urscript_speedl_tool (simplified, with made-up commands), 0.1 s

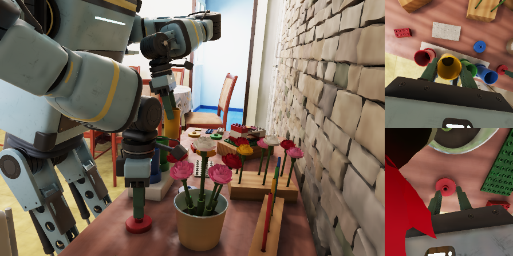R -101 326 532, 0 100 -1, 11 -1 -99, 36. L -55 187 851, 26 96 -2, -12 2 -99, 51. Base. Camera 381, 1 26 96, 100 -4 0

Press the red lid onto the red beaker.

right: speedl(in_tool([0.000, 0.000, 0.000, 0.00, 0.00, 0.00]), a=5)
right: rq_move(171)
left: speedl(in_tool([-0.064, 0.005, 0.099, 0.00, 0.00, 0.00]), a=5)
left: rq_move(147)
set_base([0.000, 0.000, 0.00])
